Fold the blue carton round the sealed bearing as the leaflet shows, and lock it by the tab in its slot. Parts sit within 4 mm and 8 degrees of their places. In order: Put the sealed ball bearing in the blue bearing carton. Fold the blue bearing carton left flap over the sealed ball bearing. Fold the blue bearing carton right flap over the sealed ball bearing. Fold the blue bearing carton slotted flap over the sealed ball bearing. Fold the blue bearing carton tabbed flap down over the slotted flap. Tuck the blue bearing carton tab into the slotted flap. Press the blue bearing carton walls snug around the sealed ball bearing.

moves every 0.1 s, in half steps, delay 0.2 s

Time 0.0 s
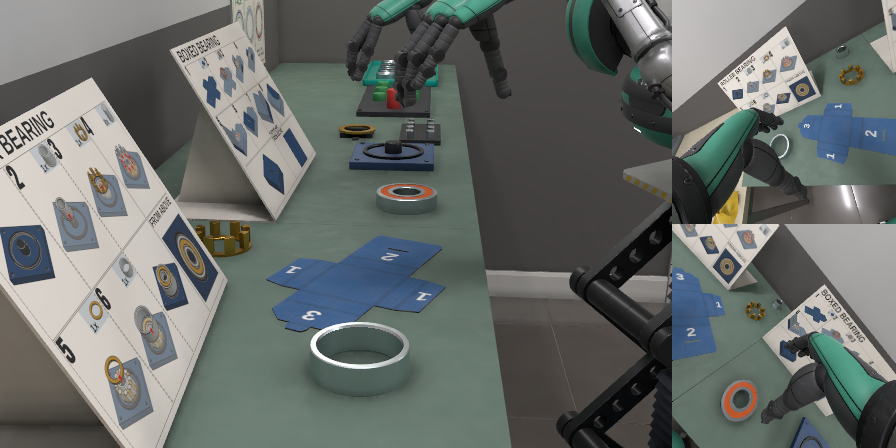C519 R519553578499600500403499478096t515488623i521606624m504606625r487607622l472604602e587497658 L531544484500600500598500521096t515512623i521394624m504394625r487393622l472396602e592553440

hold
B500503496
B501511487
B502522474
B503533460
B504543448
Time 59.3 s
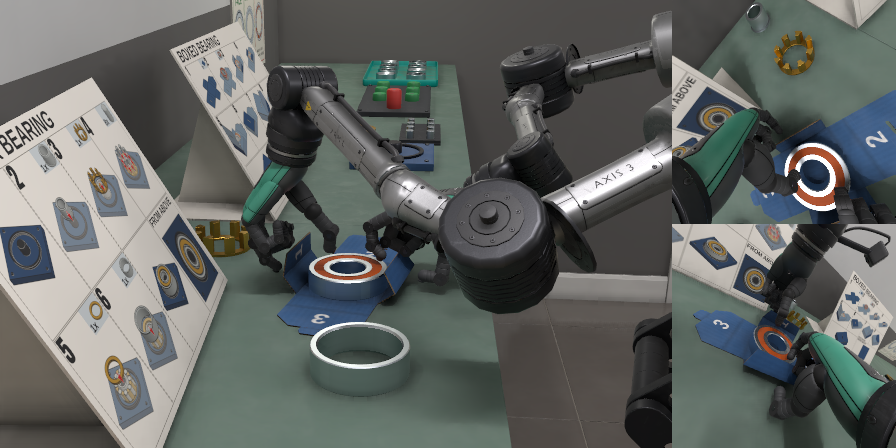C519 R515603498466594505415467541029t516516607i516577607m506543574r490540566l479539560e573557567 L487598497543590498586458472042t515492618i515414619m506456575r490460566l479461560e534570425

R483486503486494504500 L516490492512494493500
R480488505483494503500 L516490492513494494500
R479490504482494502500e510494524 L518492491515494498500
R477492505486496500500m501500500 L520494490514494500500
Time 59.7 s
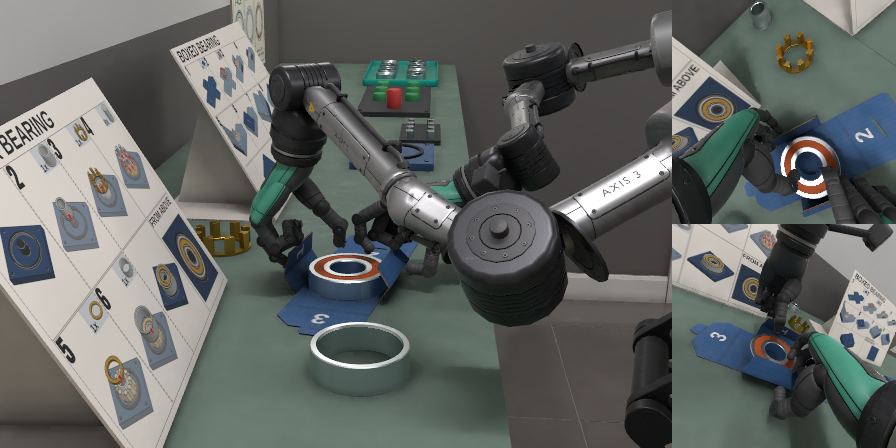C519 R512601498464593496415469541029t516516607i516577607m505543574r490540566l479539560e575556572 L490596496547588506586456472042t515492618i515414619m506456575r490460566l479461560e535571421

R478494506489498497500 L523496491510496501500
R478498506494500494500 L522498494507498503500
R480502505495500491500 L522502494503498505500
R480506505496500490500 L521506492503500508500
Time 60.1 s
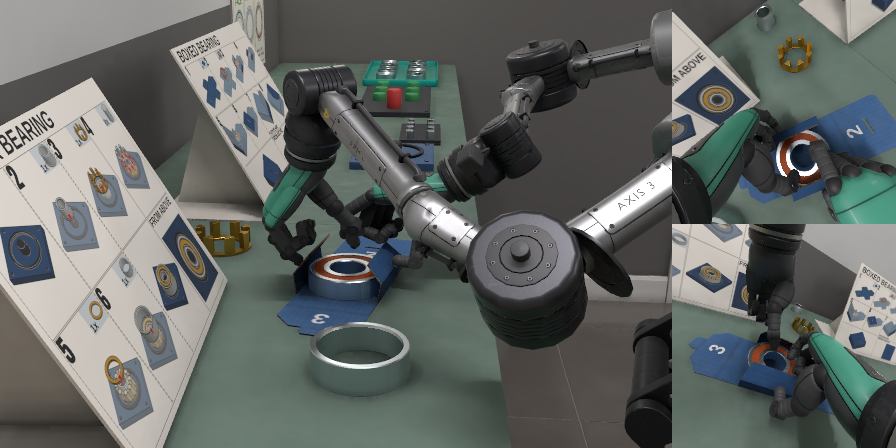C519 R507600499466593488413474542029t516516607i516577607m506543574r490540566l479539560e576555574 L494595495545588514587460472043t515492618i515413619m506456575r490460566l479461560e539574415

R483508506495500491500t501500500 L519508493503500508500
R489510505496500493500 L517510494501500506500i500505500e513502475
R495510503 L512510497501500502500
R497508502 Li500509501
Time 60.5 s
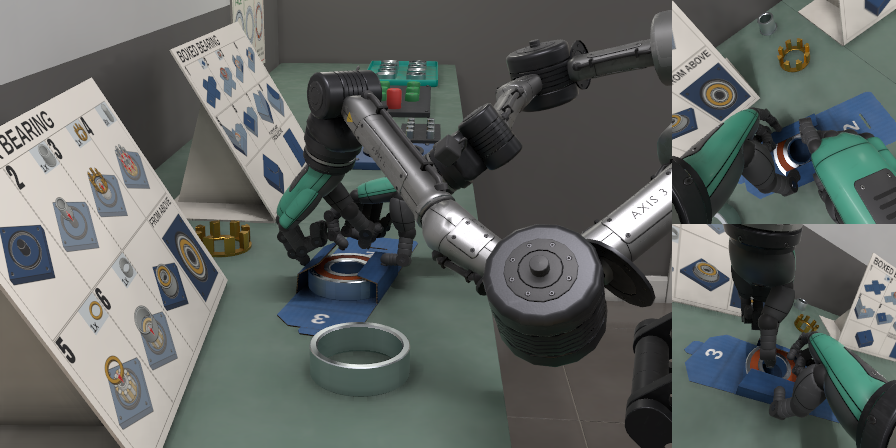C519 R504601500472595484412481543029t517516607i516577607m506543574r490540566l479539560e577555574 L498596493539591517590467471045t516492618i515409618m506456575r490460566l479461560e541575410

R497508502 Li500506501
L497504499
Rt499500500
Li499500500
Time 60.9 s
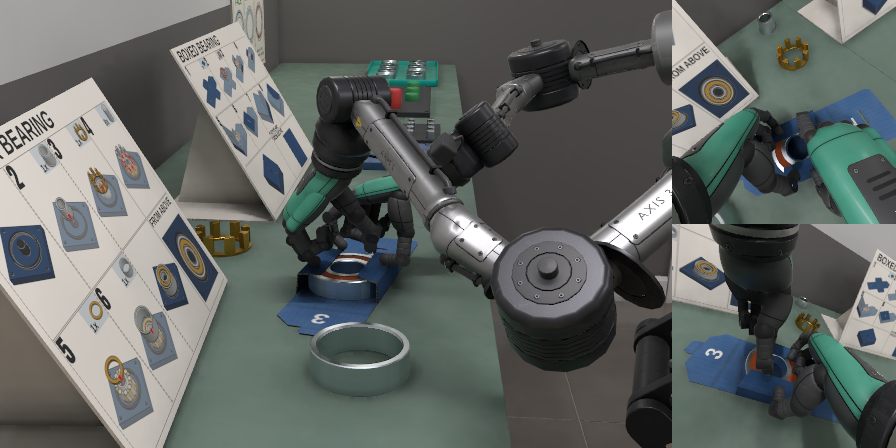C519 R504601500472595484411481543029t517516607i516577607m506543574r490540566l479539560e577555575 L498597493540590517589466471040t515492618i515417619m506456575r490460566l479461560e542575410

L500504500502500503500i499499500
L501508497507502512500i499498500
L503512493513504520500i500497500
L505518492517504527500i500496500
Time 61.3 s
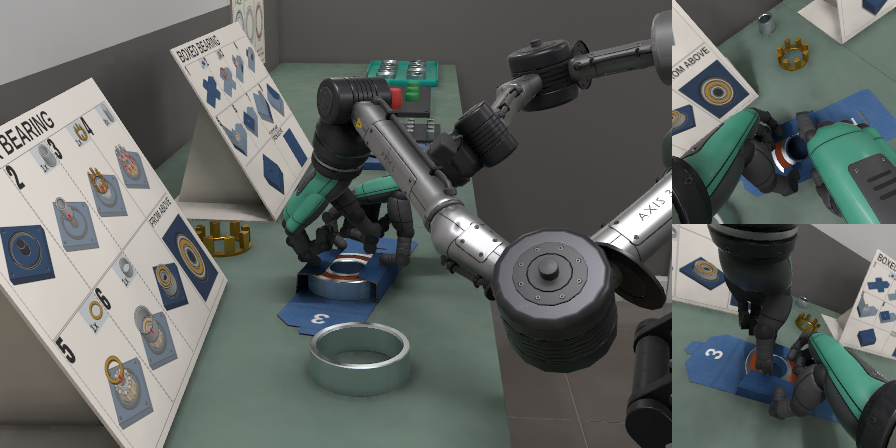C519 R504601499472595484411481543029t516516607i516577607m506543574r490540566l479539560e577555575 L498597493537591518590470470040t515492618i515418619m506456575r490460566l479461560e543576408

L503520493517504532500i500495501
L503522493517504532500i499494501
Rt499500500 L501522494515504524500i499492501
L501518497507502512500
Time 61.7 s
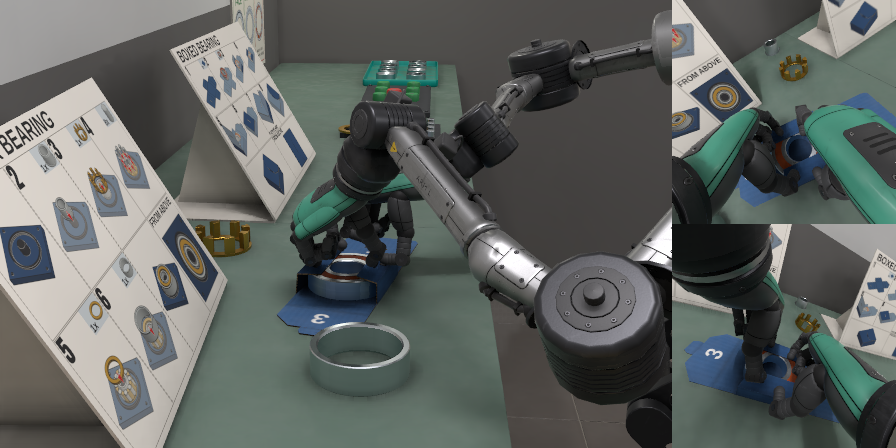C519 R504601499472595484412481543029t516517607i516577607m506543574r490540566l479539560e577555575 L499599493517594529593494464040t515492618i516419618m506456575r490460566l479461560e551578398

R500494512502494499500 Li498492501
R510468531501476497500 Lt497501500
R518448552501462497500e546456582
R523450563502454496500e559452591
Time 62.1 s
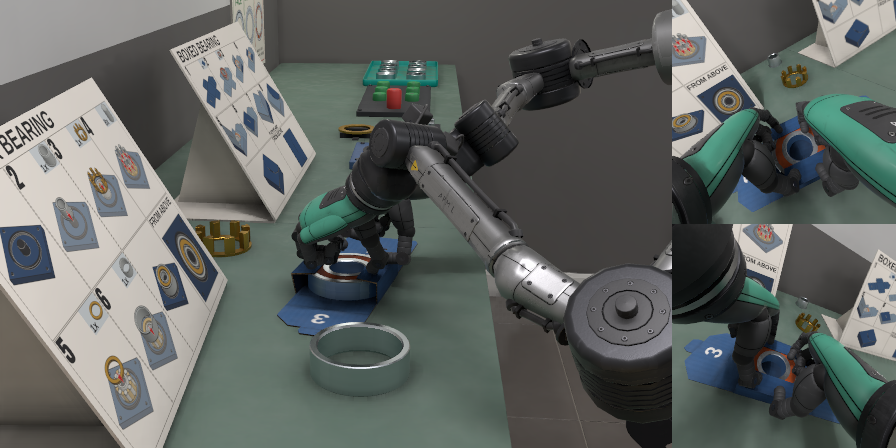C519 R506597503475595482408482534029t516517607i516577607m506543574r490540566l479539560e579554578 L498599492512594532593500463043t517493618i515412619m506456575r490460566l479461560e553578395

R523460563504452495500e565456582 Lt497500501
R521470560505452497500e566462572 Lt497500501i499498500
R520470558507452496500
R522476559509452495500 Li500499500
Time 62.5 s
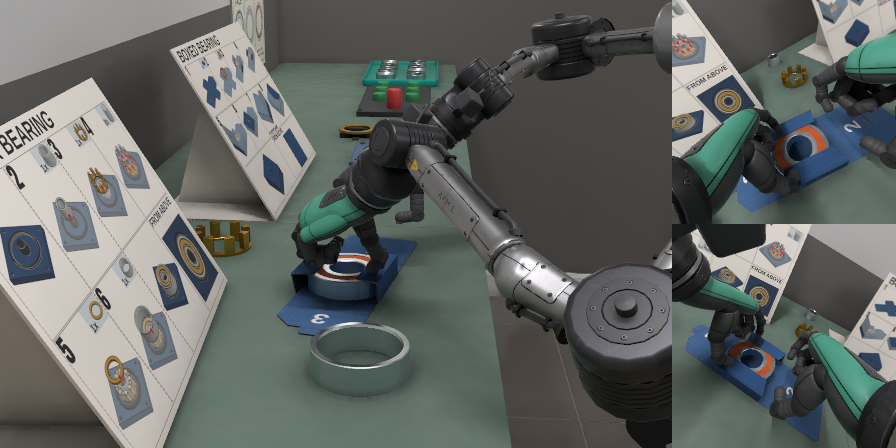C519 R511590514482596479402483506029t516517607i516578607m506543574r490540566l479539560e591545595 L499599492512594532593500463043t516492618i514412619m506456575r490460566l479461560e553578395

R521472557509452495500 L499516498500500500500
R521474557507452496500 Lt496500500i499500500
R518478552508452497500 Li500501500
R512492546507452500500
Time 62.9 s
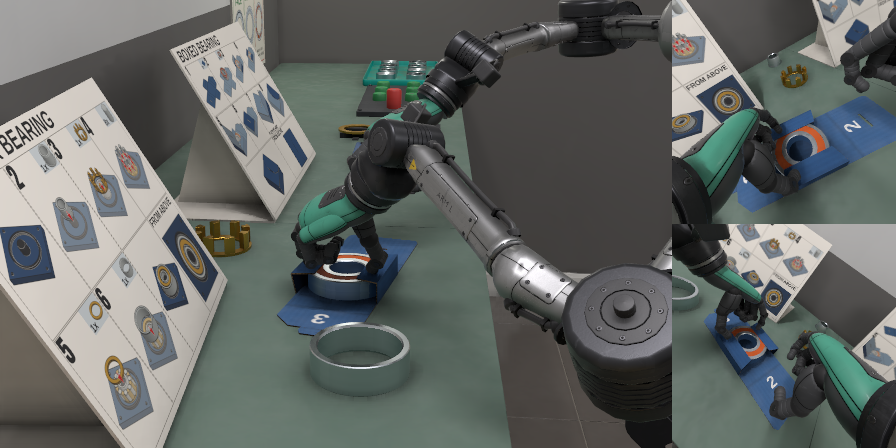C519 R516585525492598481405487473029t516517607i516578607m506543574r490540566l479539560e603538603 L499599492513594532593500463043t516492618i515412619m506456575r490460566l479461560e553578395

R503510536506452501500
R494528525507452503500 Lt495500501i500502500
R488542515506452506500
R486548511504452507500e481526488 Lt495500500
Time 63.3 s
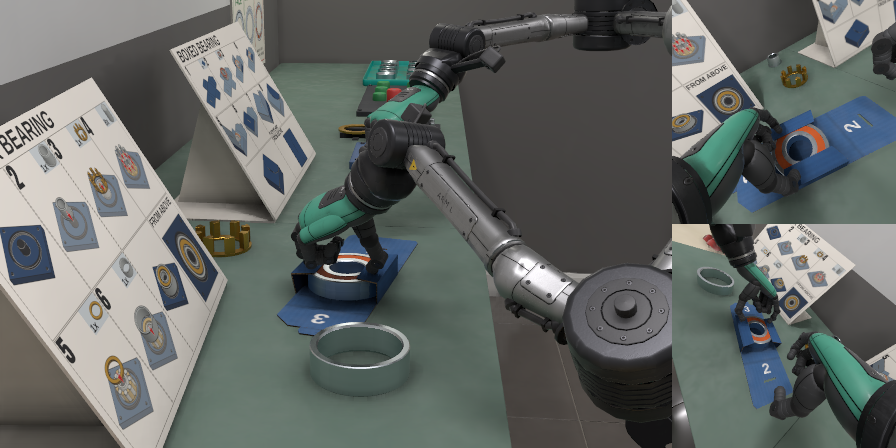C519 R518587534497599485421488439029t516517607i516578607m506543574r490540566l479539560e607539605 L499599492513594532593500463043t516492618i515413619m506456575r490460566l479461560e553578395

R487548513504452507500 Lt494501500i500501500
R487546513505452509500 Li500501500
R486546511505452509500
R486546511505452509500 Li500501500
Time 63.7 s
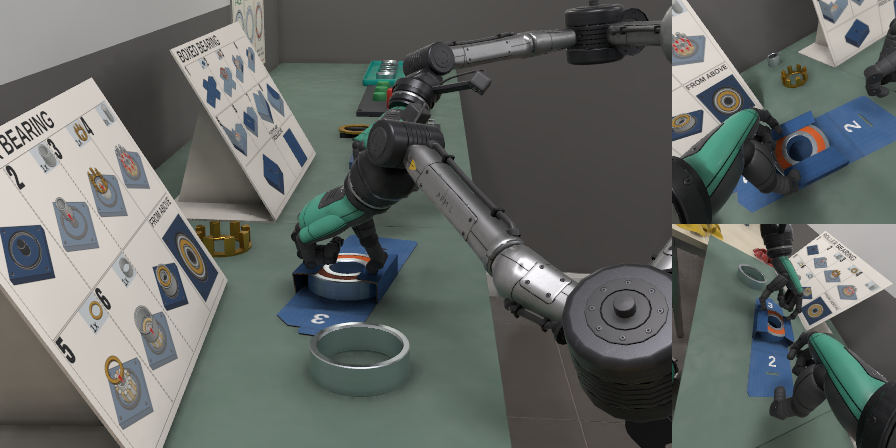C519 R515596536497599487446487417029t516517607i516578607m506543574r490540566l479539560e603545602 L498599492513594532593500463043t516493618i515414619m506456575r490460566l479461560e553578395

R489538509504460507500 Lt493500500
R491522505
R497506502501494502500
hold
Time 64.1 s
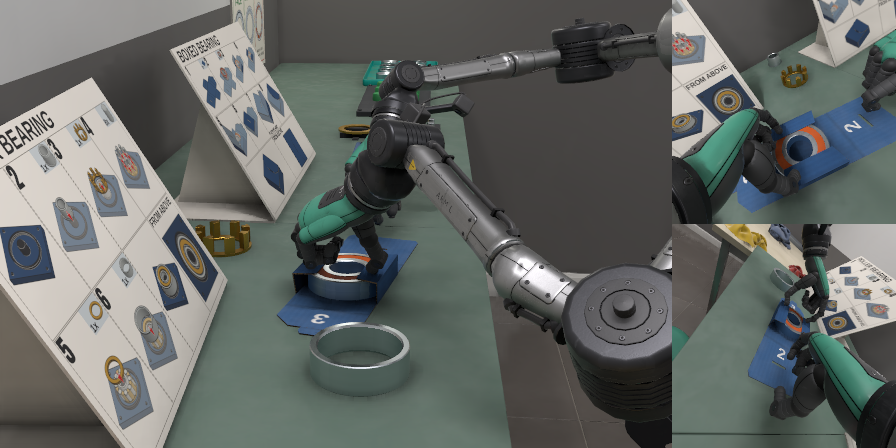C519 R514602538496599488466487407029t516517607i516578607m506543574r490540566l479539560e598551598 L498599492513594532593500463043t516493618i515414619m506456575r490460566l479461560e553578395

Lt492500500
R497502499
hold
R499508506t501505500i500495500
R501520516t502510500i501490501 Li500500501
